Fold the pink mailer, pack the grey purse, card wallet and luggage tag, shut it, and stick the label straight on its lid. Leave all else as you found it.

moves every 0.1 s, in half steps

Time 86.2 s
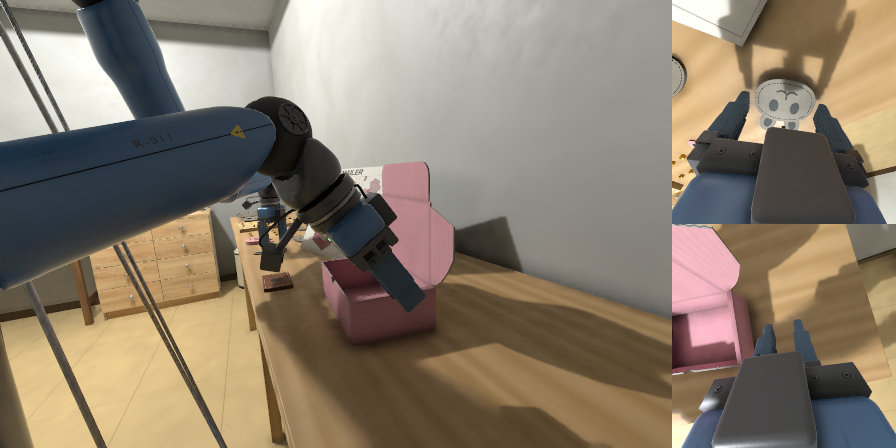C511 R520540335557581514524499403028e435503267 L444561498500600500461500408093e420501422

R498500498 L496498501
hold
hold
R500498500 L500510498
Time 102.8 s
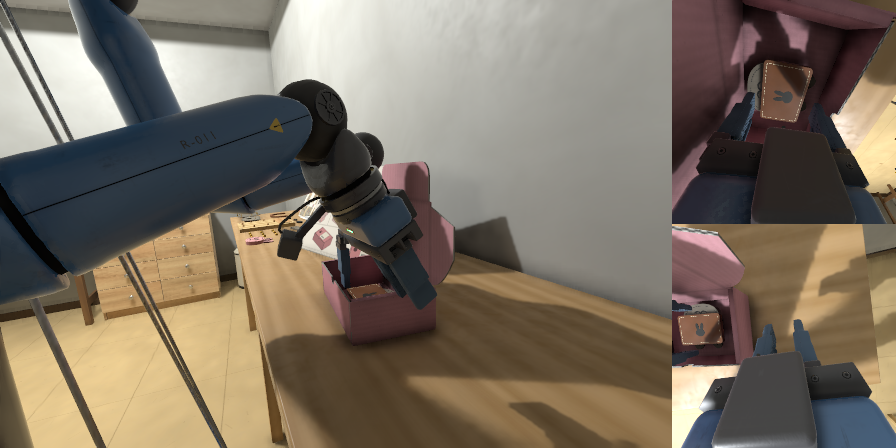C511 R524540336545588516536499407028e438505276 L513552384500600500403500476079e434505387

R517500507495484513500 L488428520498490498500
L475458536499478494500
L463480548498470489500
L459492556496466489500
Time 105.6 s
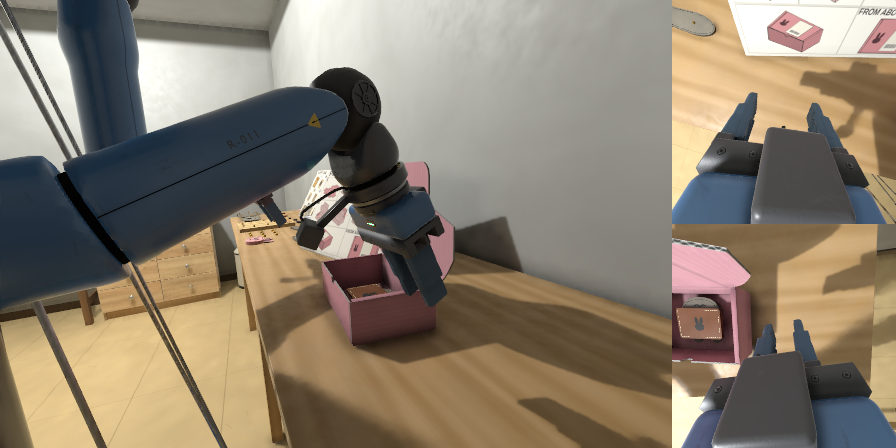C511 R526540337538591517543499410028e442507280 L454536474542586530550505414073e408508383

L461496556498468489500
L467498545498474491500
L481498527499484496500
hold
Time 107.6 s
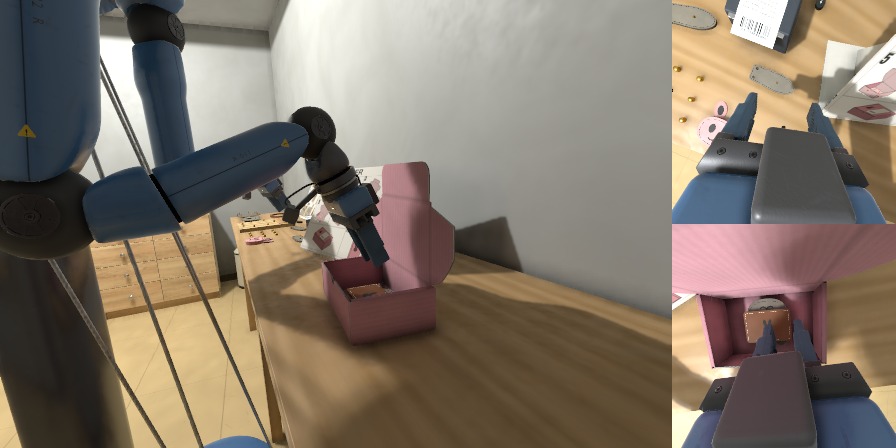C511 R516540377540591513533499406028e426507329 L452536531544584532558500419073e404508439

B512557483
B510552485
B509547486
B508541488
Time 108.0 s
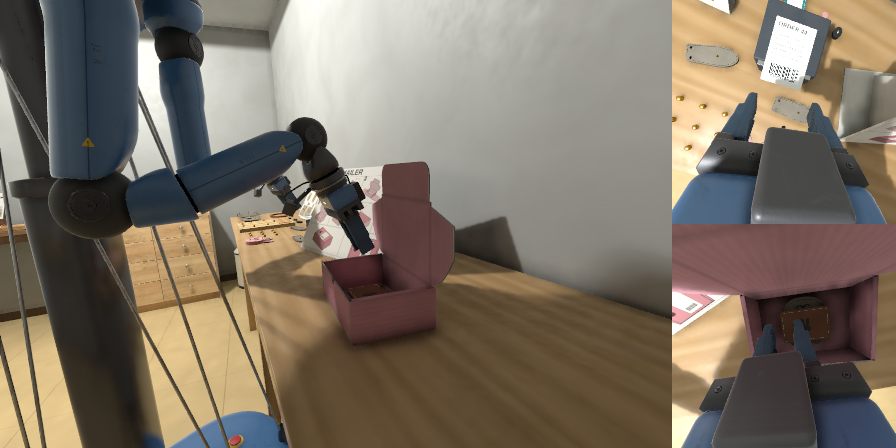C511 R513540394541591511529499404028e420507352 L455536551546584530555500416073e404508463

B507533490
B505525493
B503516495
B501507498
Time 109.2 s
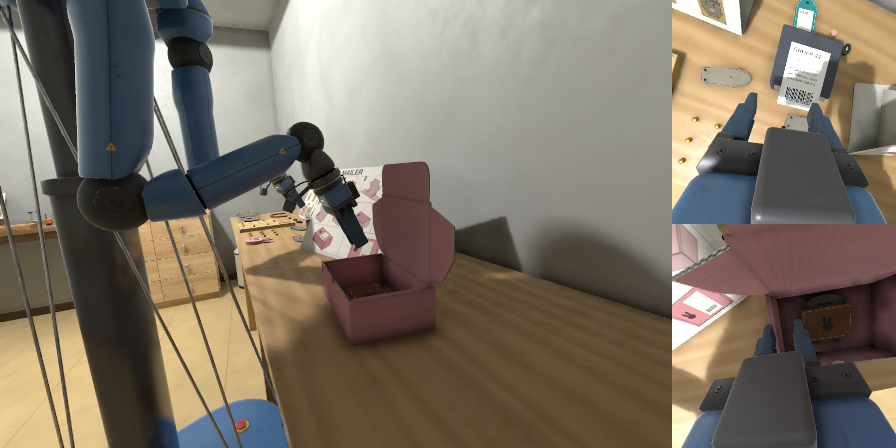C511 R511540405541591510526499403028e417507364 L458536564546584528552500415073e404508475

hold
R500498500 L500498500
Re502508500 Le502508502
Re504518503 Le501516504
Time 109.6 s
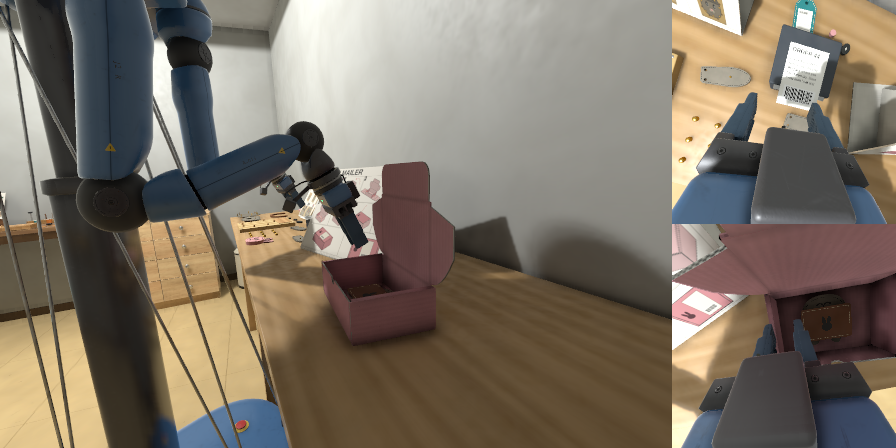C511 R511540405541591510526499403028e417507364 L458536563546584528552500415073e404509475

Re508524503 Le503522507
Re509528504 Le504526509
Re511534506 Le504532511
R500498500e513538506 L500498500e506536513
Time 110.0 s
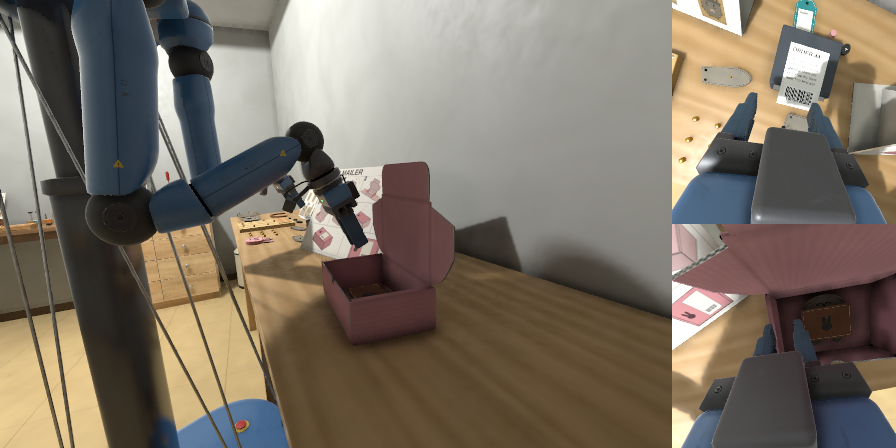C511 R511540405541591510526499403028e419513365 L458536563546584528552500415073e405515477

Re515540507 L500498500e505538515
Re517542509 Le507538518
Re519542510 Le507540520
Re521544510 Le509540520
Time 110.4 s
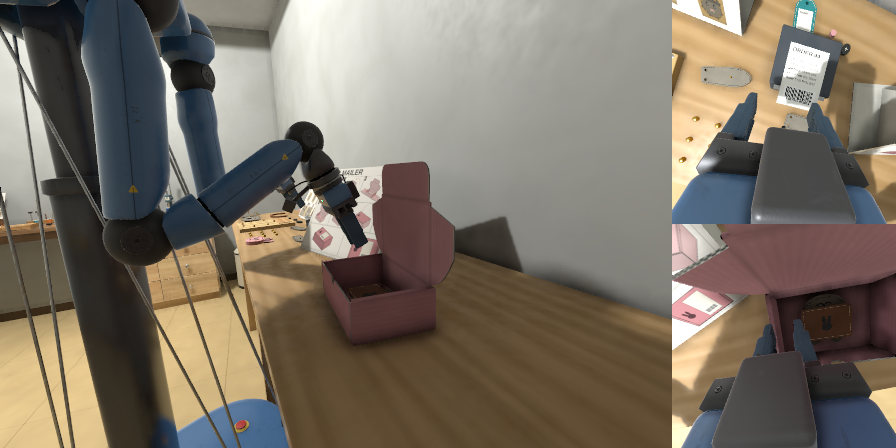C511 R511540405541591510526499403028e423523367 L458535563546584529552500415073e406523480

Re522544512 Le508540522
Re524544513 Le508538524
Re524540513 L500500500e508536522
Re523534510 Le509530520
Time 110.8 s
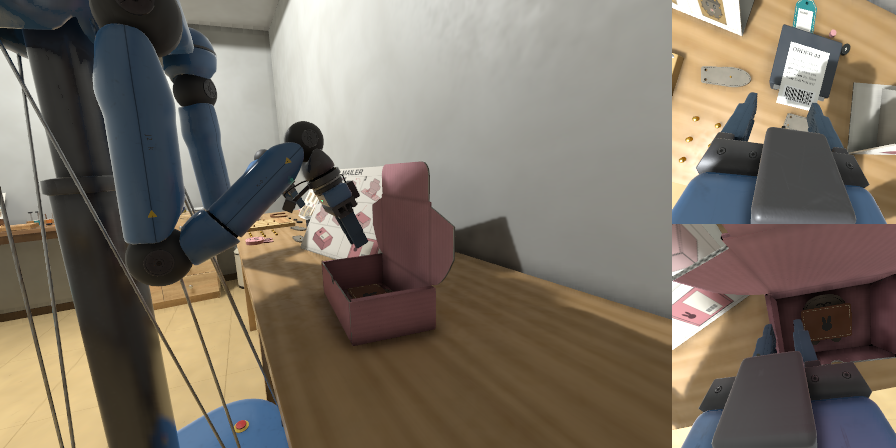C511 R511540405541591511526499403028e428532369 L458535563546584529552500415073e408532485

R500500500e519530510 Le507526518
R500502500e517524509 L500500500e505522515
Re513518506 L500502500e504516511
L500502500e503510507
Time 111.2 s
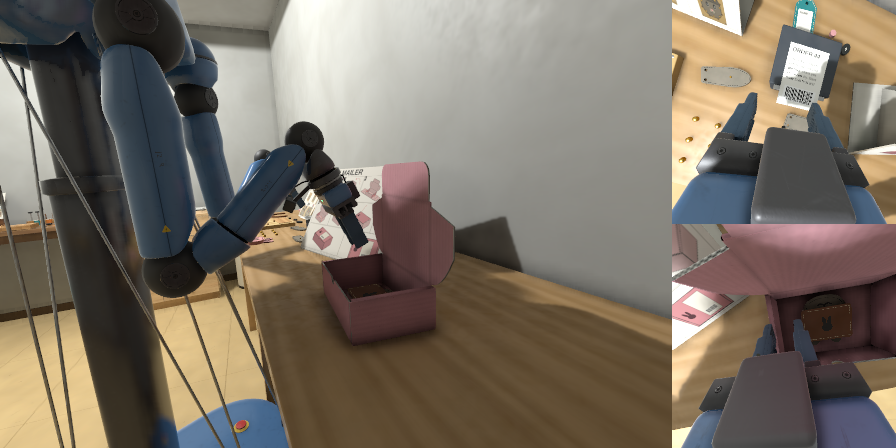C511 R511540405541591510526499403028e431537371 L458536563546584528552500415073e409536488

hold
hold
hold
hold
L523502510497500506500
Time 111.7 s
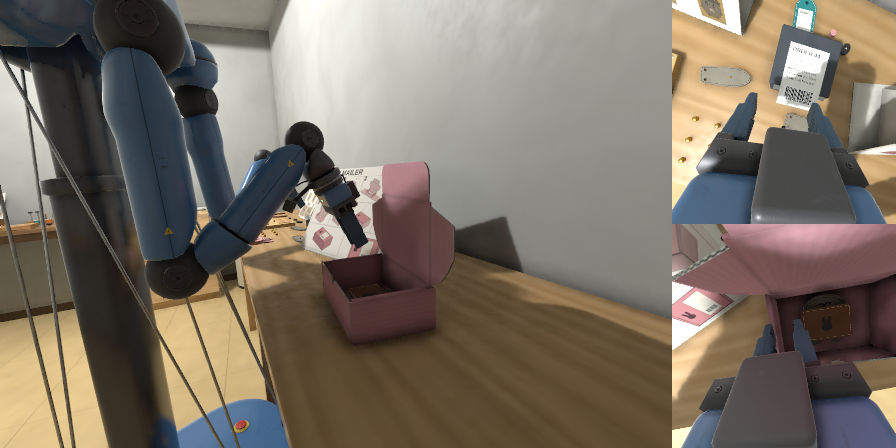C511 R511540405541591510526499403028e432538371 L458536563546584528552500415073e409537489

L547504521494500511500
L569506531489500516500
L585506538486500520500
L592506539488500522500
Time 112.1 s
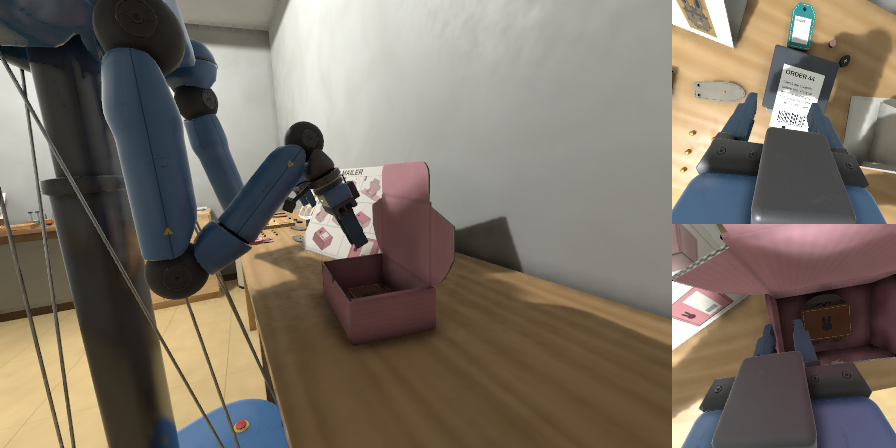C511 R511540405541591510526499403028e432538371 L473537570536591522552500415073e420533502

L592506539488500522500
L588510539486500522500
L585516538488500522500
L575534534488500520500
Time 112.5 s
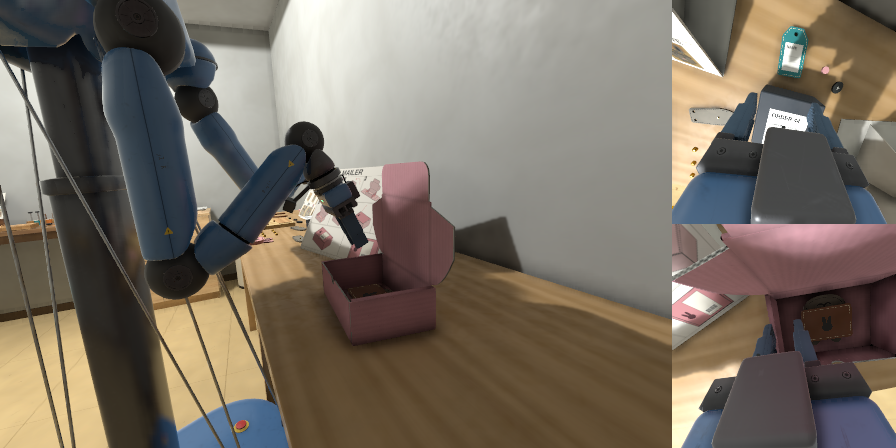C511 R511540405541591510526499403028e432538371 L490539577522597513552500415073e437521517

L564554530488500518500
L550574526488500518500
L541584522491500517500
L531574518492500513500
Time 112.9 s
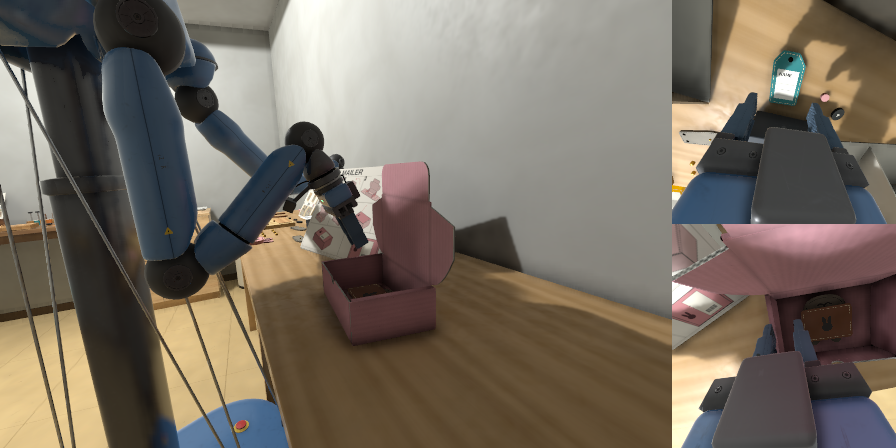C511 R511540405541591510526499403028e432538371 L505555584505600503552500415073e449510524

L522556512494500509500
L511530508
L502510502500500500500
hold
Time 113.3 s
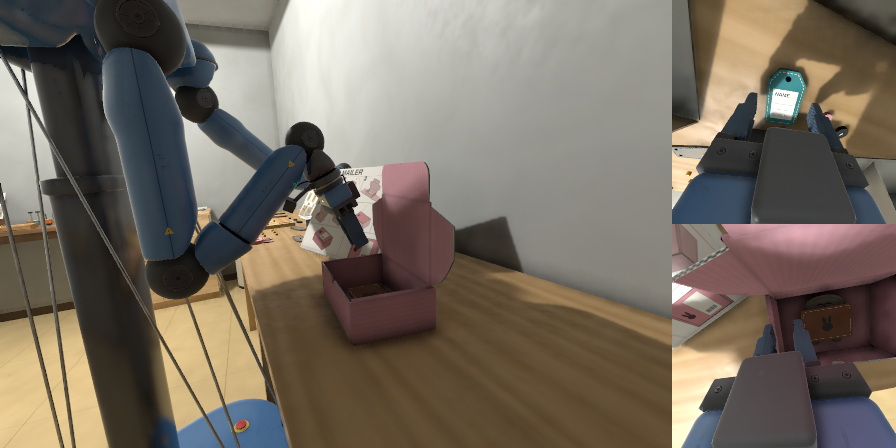C511 R511540405541591510526499403028e432538371 L508562586500600500552500415073e453504528

hold
hold
hold
L502510500
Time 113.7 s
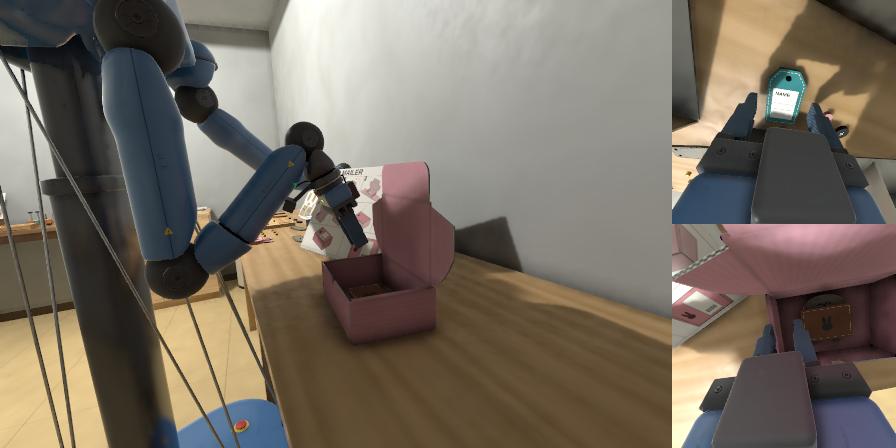C511 R511540405541591510526499403028e432538371 L508562586500600500552500415073e453504527

L502516500500498500500
L502518500
L502518502
hold
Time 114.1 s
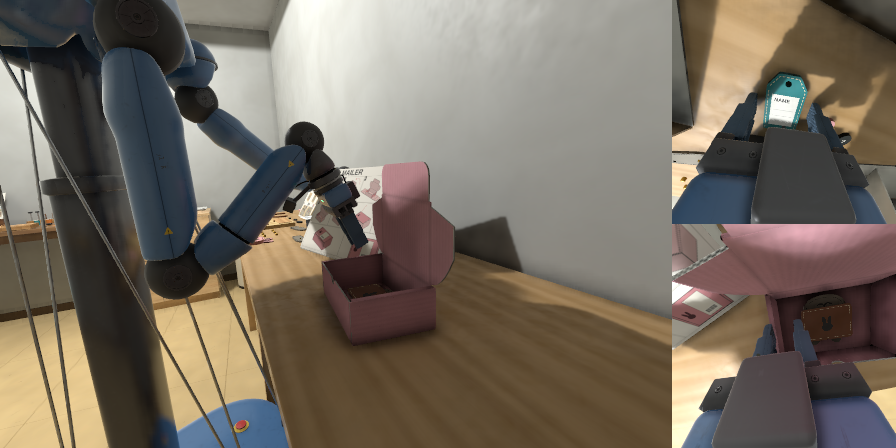C511 R511540405541591510526499403028e432538371 L508566586500600500553500415073e454503528

L500502500
hold
L500498500500498500460
L500498500500498500460
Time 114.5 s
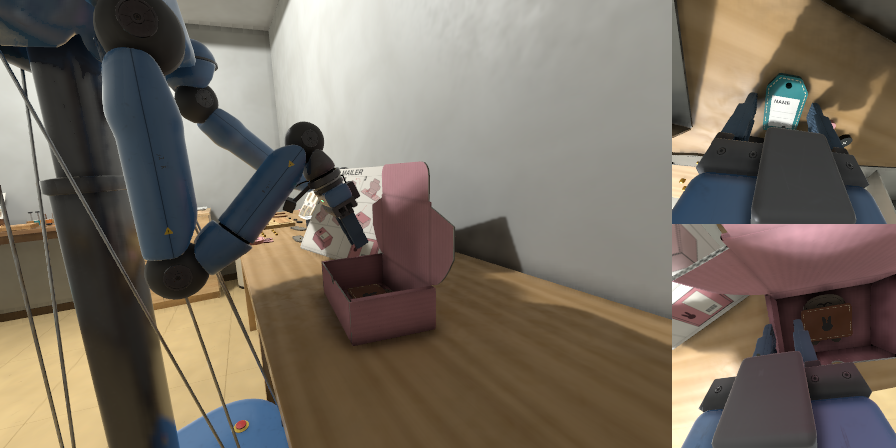C511 R511540405541591510526499403028e432538371 L508567586500600500553500415073e454503528

L500500500500500500460
hold
hold
L500498500500500500460
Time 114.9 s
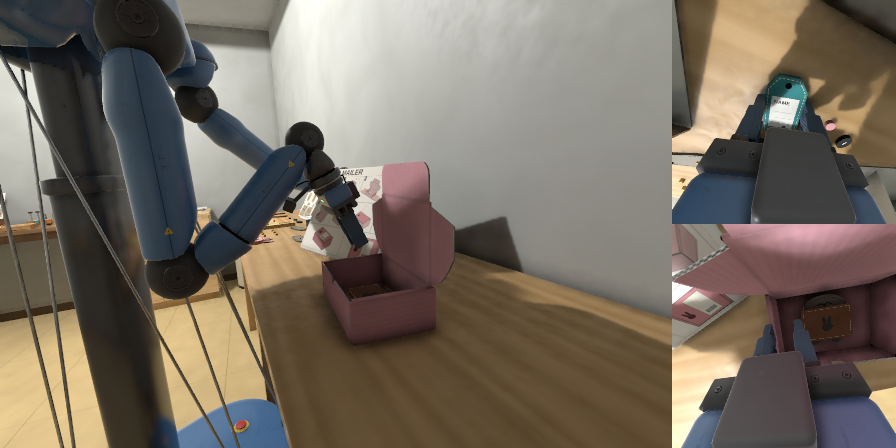C511 R511540405541591510526499403028e432538371 L508567586500600500553500415051e454503528

L500498500500500500490
L498498500500500500490
L498500500500500500490
L500500500
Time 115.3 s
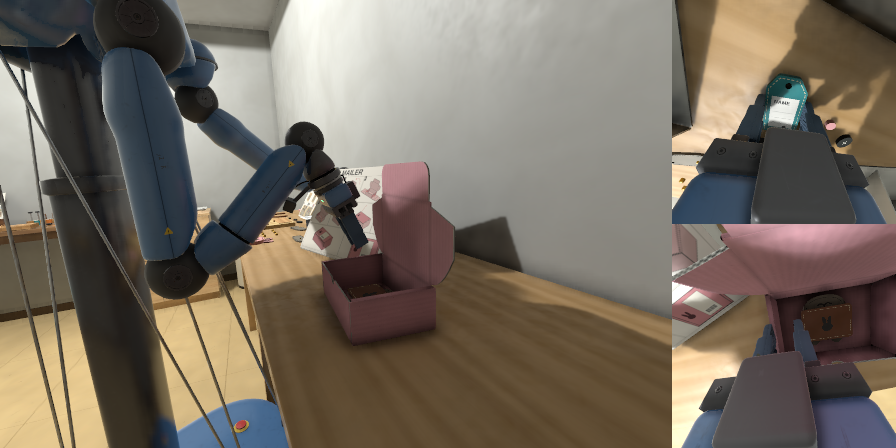C511 R511540405541591510526499403028e432538371 L508567586500600500553500415051e454503528

hold
hold
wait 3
L500474500
L500444500502500500500
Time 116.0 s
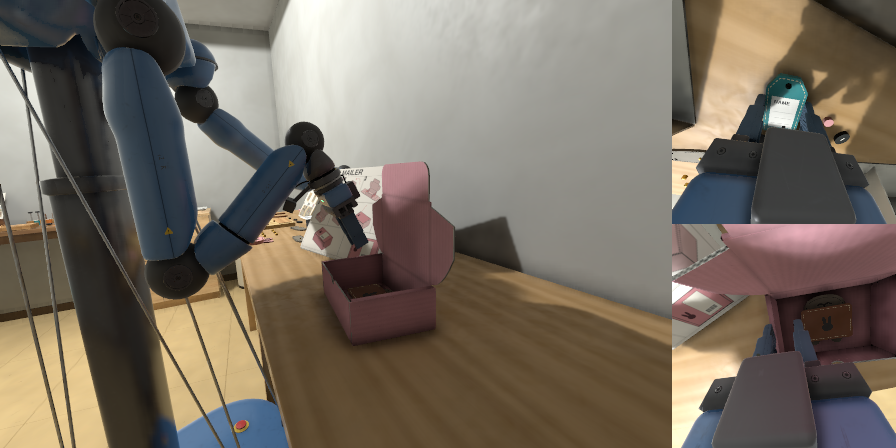C511 R511540405541591510526499403028e432538371 L509563586500600500553500415051e454503528

L500418498507500497500
L496404497511500494500
L483408493516500491500
L470422488518500489500
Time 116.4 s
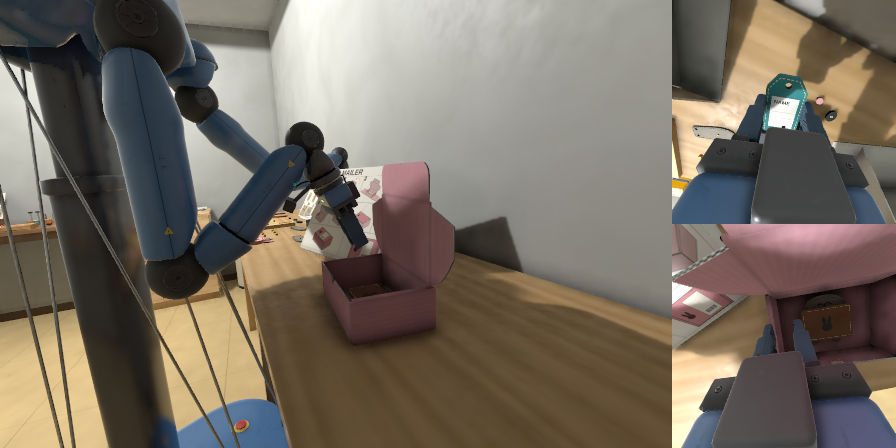C511 R511540405541591510526499403028e432538371 L506543585506599511553506416051e451508525

L445446480518500489500
L425468474521500488500
L427482474518500489500
L443490479514500492500
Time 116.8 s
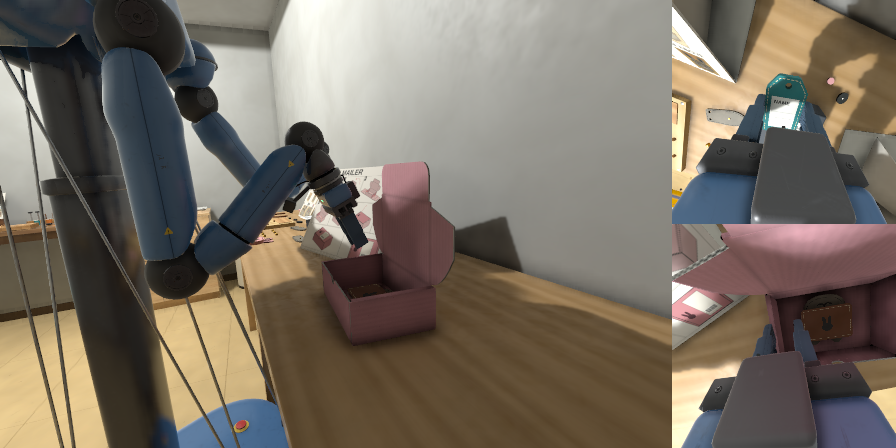C511 R511540405541591510526499403028e432538371 L492536580515596524554513417051e440521515

L468496488
L490500498502500500500
L500502502
hold
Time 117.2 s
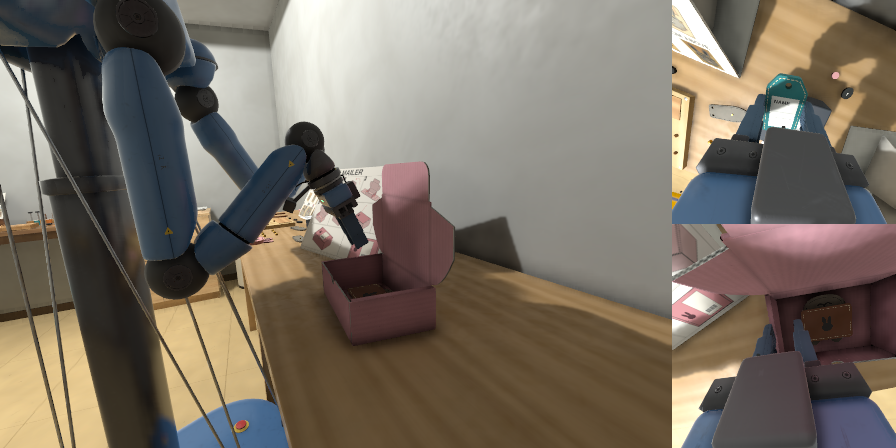C511 R511540405541591510526499403028e432538371 L490536579516595526554514417051e437524513

hold
hold
hold
R498500498
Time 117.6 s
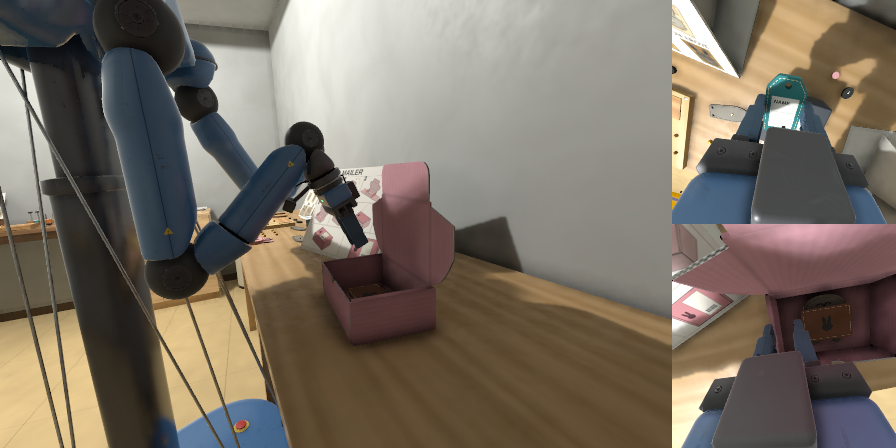C511 R511540405541591510526499403028e432538371 L490536579516595526554514417051e437524513

hold
hold
hold
B498499500
B493495500
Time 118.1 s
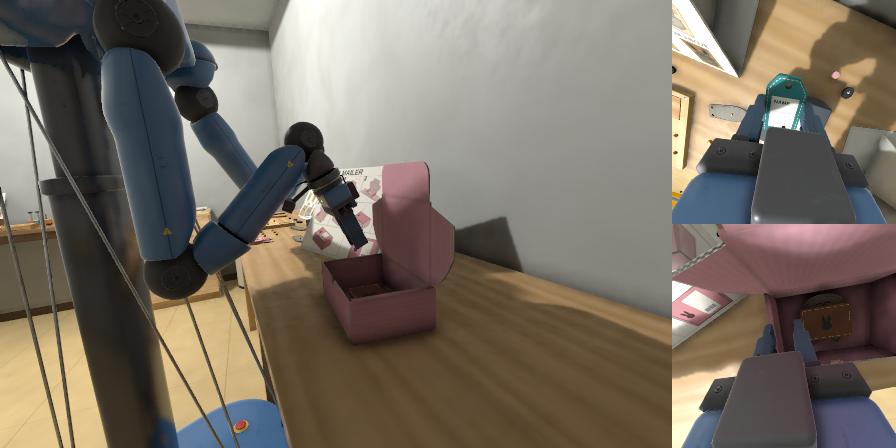C511 R510540405541591510526499403028e431538371 L489536579516595526554514417051e436524513

L498498498 B485488500
B477482499
R495496493 B470477499
B464473499
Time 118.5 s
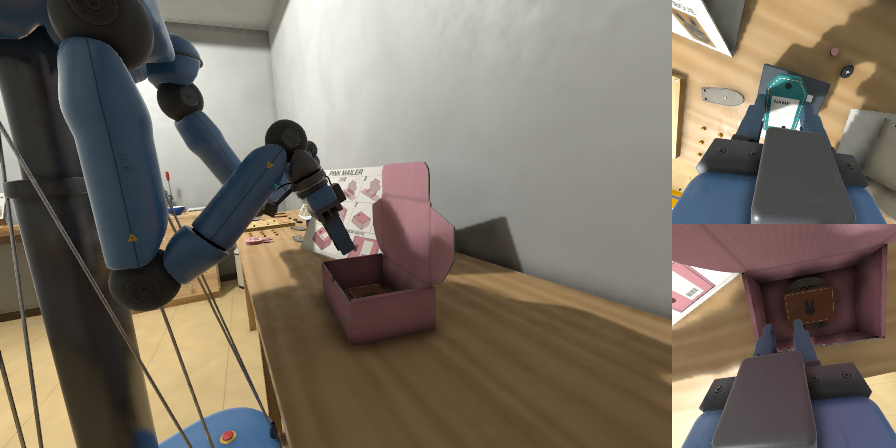C511 R502540393541591510526499403028e424538361 L481536567516595526554514417051e429524503

B459469499
B456467498
B455465498
B454465499
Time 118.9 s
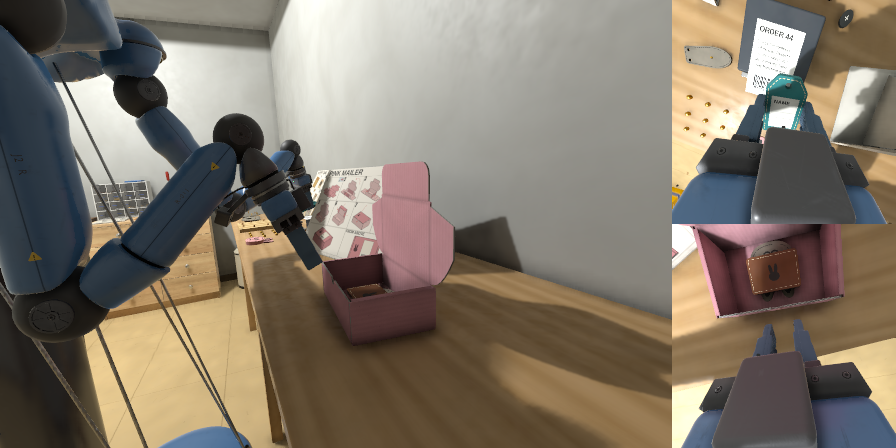C511 R487540373541591510525499403028e409538342 L467536547516595526554514417051e415524484

B455465499
B457467498
B461470499
B465474499
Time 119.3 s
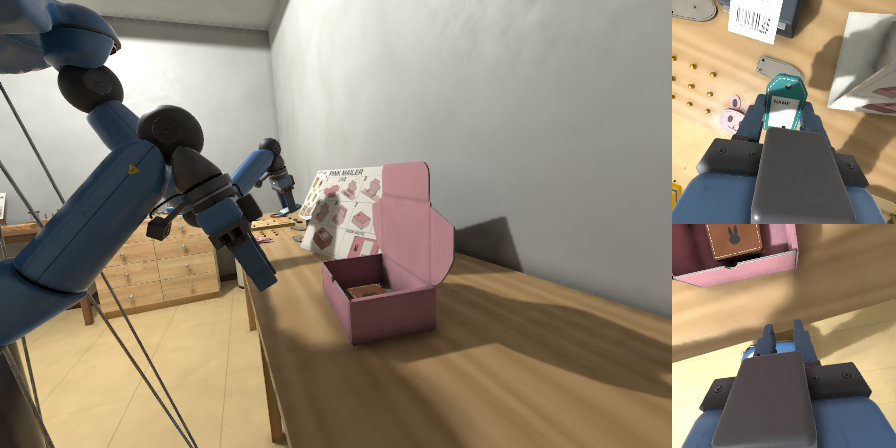C511 R472540354541591510525500403028e394538323 L453536528516595526553514417051e401524465

B472479499
B479484499
B487489500
B494495500
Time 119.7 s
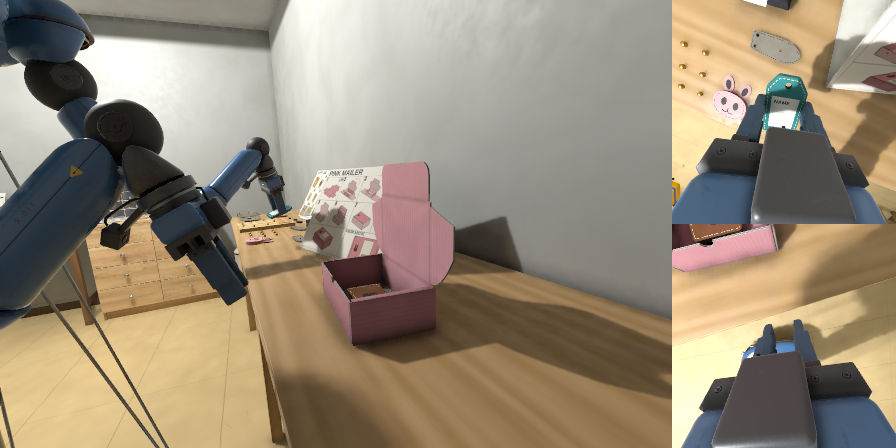C511 R466540345541591510525500403028e387538313 L447536520516595526553514416051e393524455

hold
hold
hold
hold
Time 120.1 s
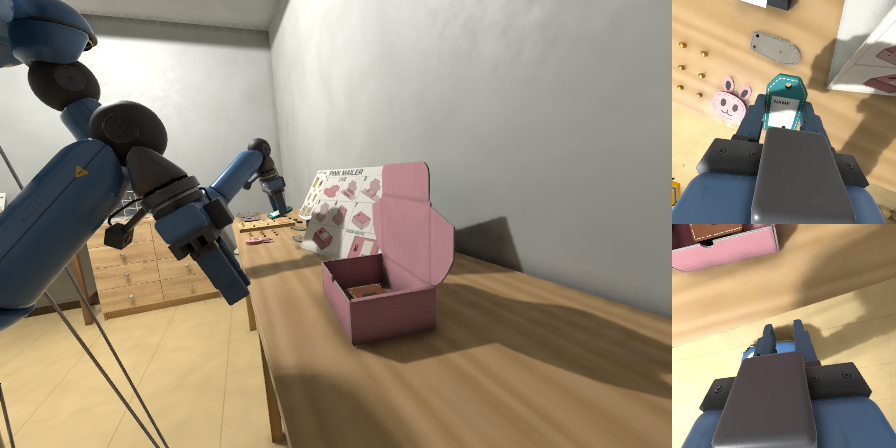C511 R466540346541591510525499403028e387538313 L447536521516595526553514416051e393524455

hold
hold
hold
hold
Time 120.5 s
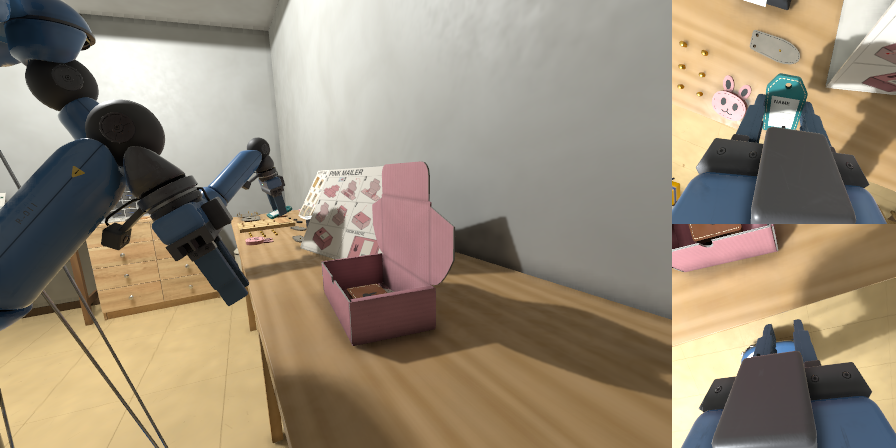C511 R466540346541591510525499403028e386538313 L447536520516595526553514416051e393524455

hold
L510500477500502500500
L523500453
L533502429502504498500
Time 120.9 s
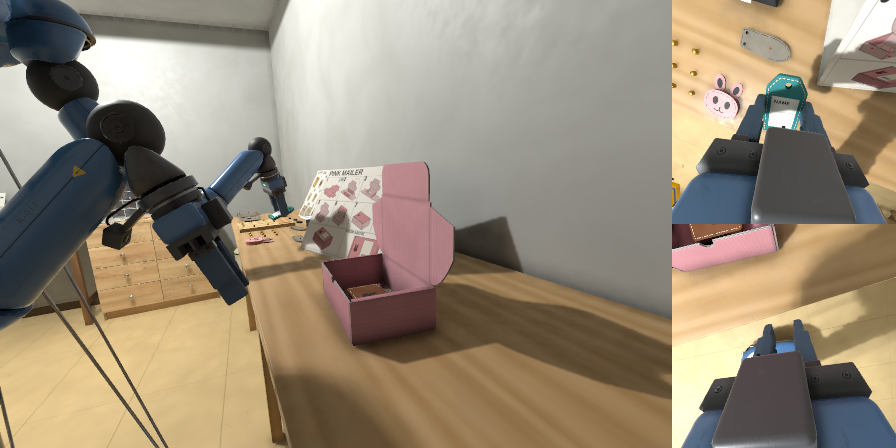C511 R466540346541591510525499403028e387538313 L450536514517595526552514416051e394525452

L542504414501506496500
L546504407499506496500
L546504405499506496500
L546504407499506496500
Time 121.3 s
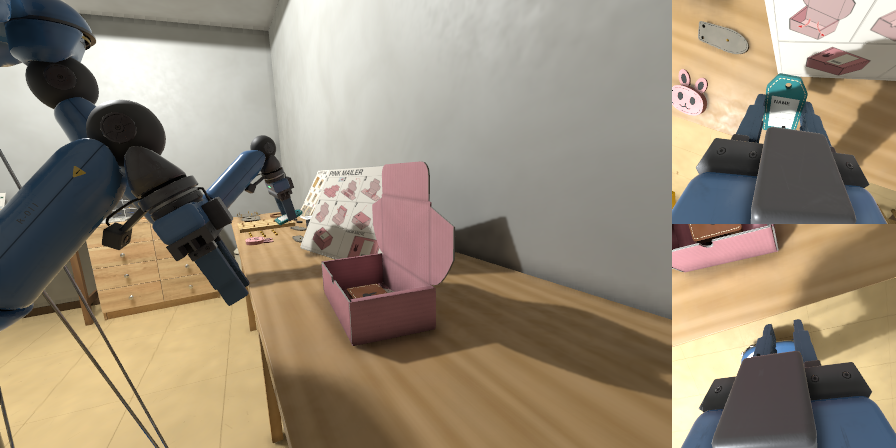C511 R466540346541591510525499403028e387538313 L459537495520594526549513414051e394528442

L546504407499506496500
L548504407497508495500
L548504407495508495500
L546504407495508495500
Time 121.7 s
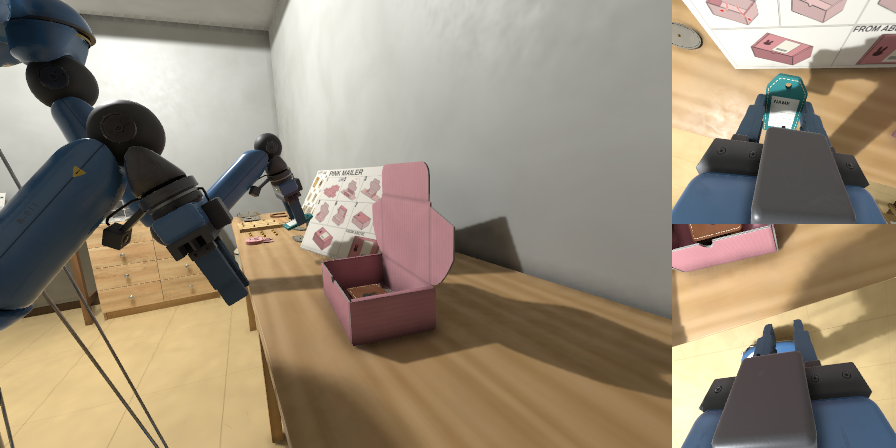C511 R466540346541591510525499403028e387538313 L471538472525594523544510411051e396529434

L546504407494506497500
L546502407492506499500
L546502407492508499500
L546504407492508501500
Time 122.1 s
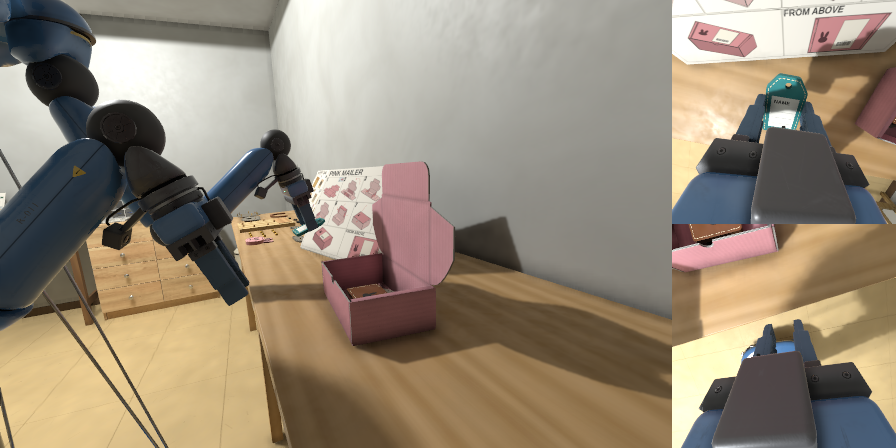C511 R466540346541591510525499403028e387538313 L481539451527595517540505408051e400529428

L546504407491508502500
L546502407491508504500
L546504407493508507500
L546504407492506509500
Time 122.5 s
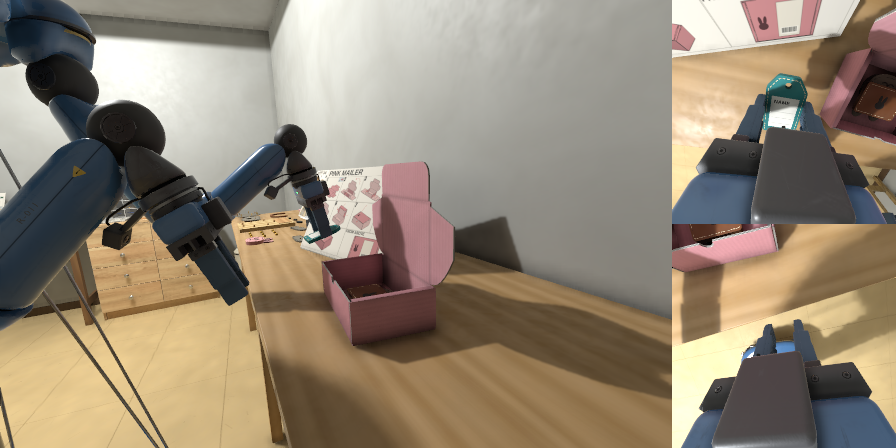C511 R466540346541591510525499403028e387538313 L491540431523597510534501406051e408525422

L546502407492506509500
L546502407492508509500
L546502407492508511500
L546502407494506511500
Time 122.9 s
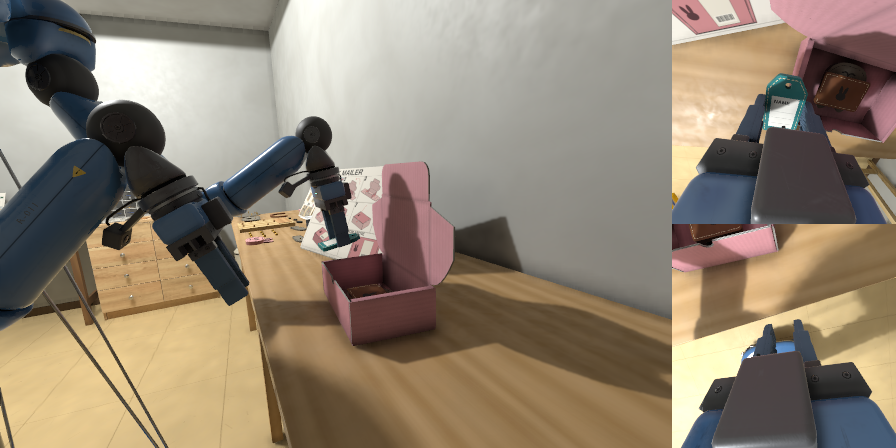C511 R466540346541591510525499403028e386538313 L502541410515599504530499405051e418517414

L546502407494506511500
L546502407494508511500
L545502411494508509500
L536500425497506506500
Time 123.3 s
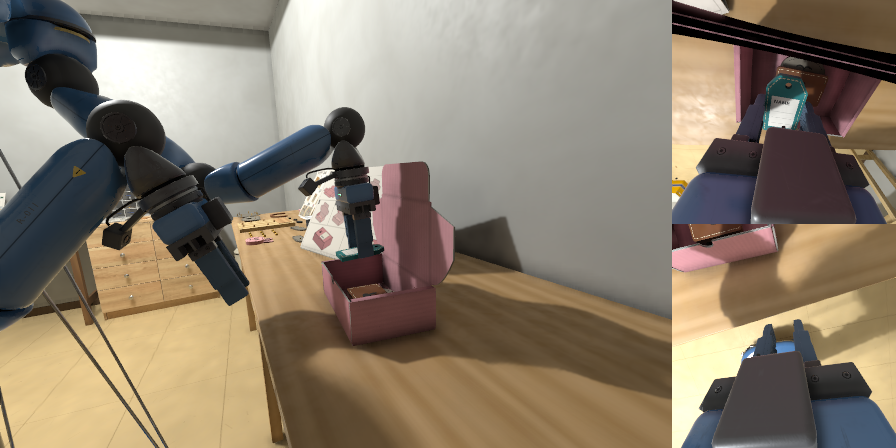C511 R466540346541591510525499403028e386538313 L510542392507600500525498403051e430505406

L526500446497504506500
L515500472
hold
hold
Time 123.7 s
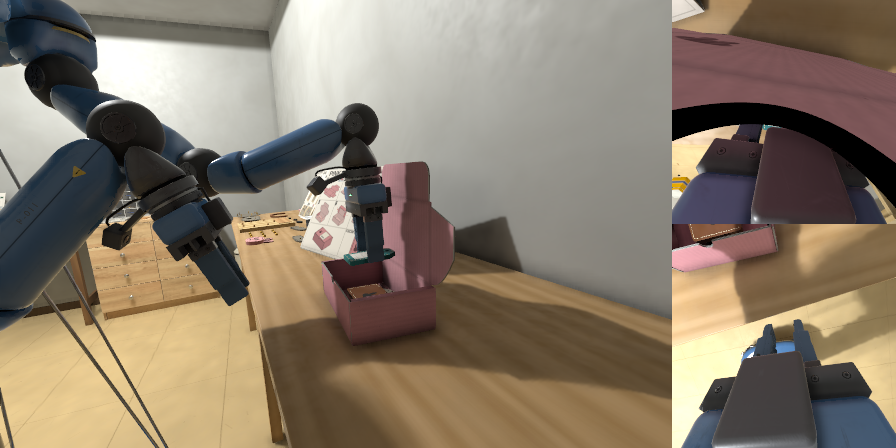C511 R466540346541591510525499403028e386538313 L514542384505600499524498403051e434498402

hold
hold
hold
hold
L500522500502500502500
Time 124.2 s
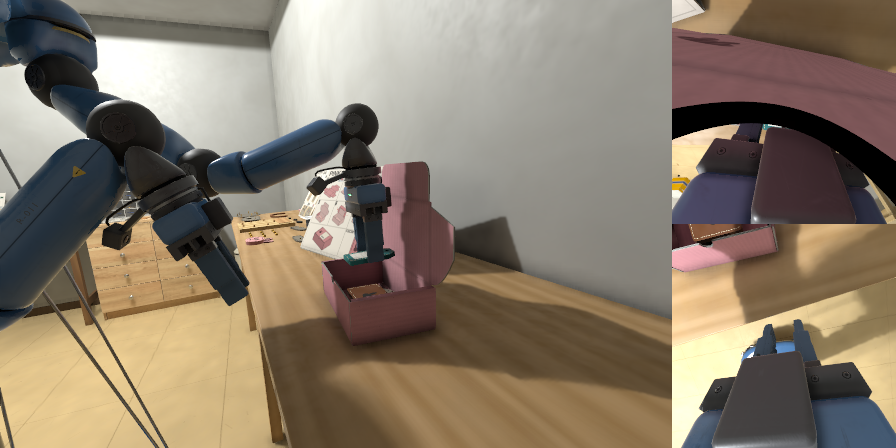C511 R466540346541591510525499403028e386538313 L514542385505600499524497403051e434498402

L500548498501500504500
L498564498501500506500
L498568498501498506500
L500554498
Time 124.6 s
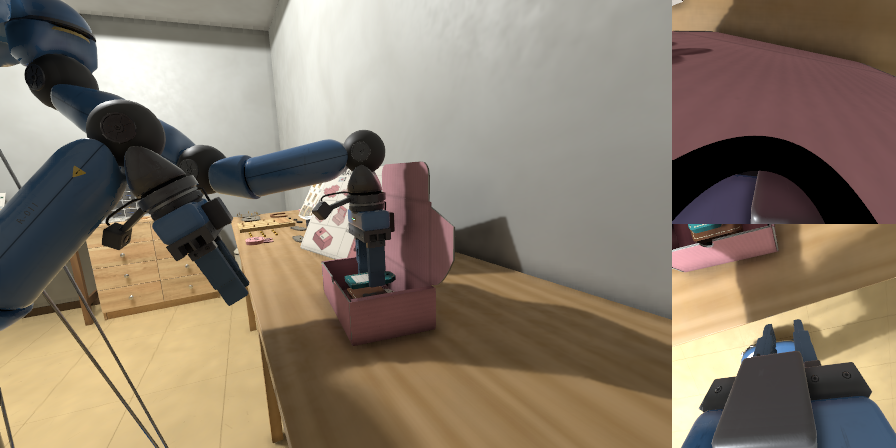C511 R466540346541591510525499403028e386538313 L514555384500600500524500403051e436496402

L500534500500500500512
L500516500
hold
L500498500
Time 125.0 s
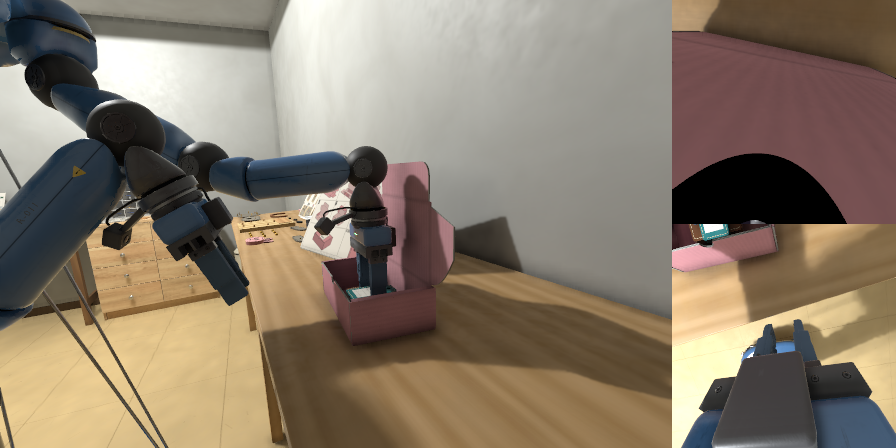C511 R466540346541591510525499403028e386538313 L514560384500600500524500403063e436495401

hold
hold
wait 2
R518490499503488496500 L500474500
R538482501505476495500 L500446500
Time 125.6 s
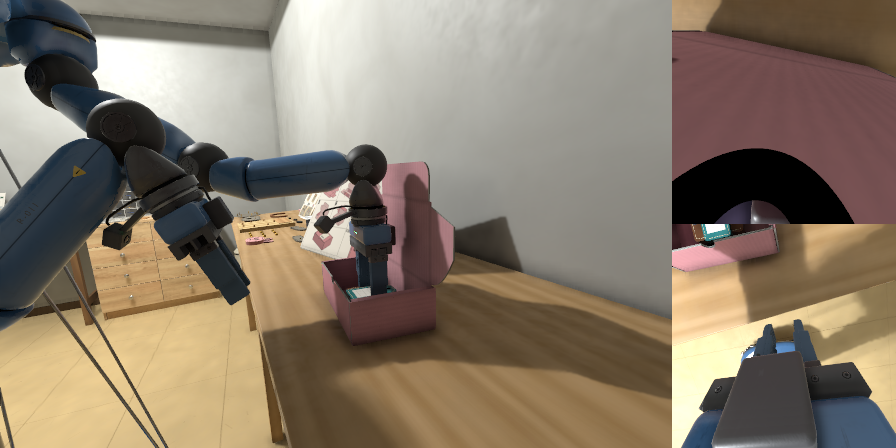C511 R468539346542590512528500404028e387538314 L514558384500600500524500403063e436496402

R551476501505470493500 L500422502
R557474500505468493503 L497412508500502500497
R559474501503466492500 L497428518497514495500
R557472500504464491500 L495452528494526491500
